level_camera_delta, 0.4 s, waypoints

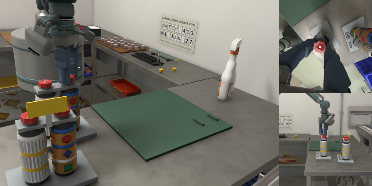R -197 281 699, 0 100 -1, -21 -1 -98, 32. Camera 477, 3 41 91, 100 -7 0

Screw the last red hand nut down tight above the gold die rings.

R491503507501590500490
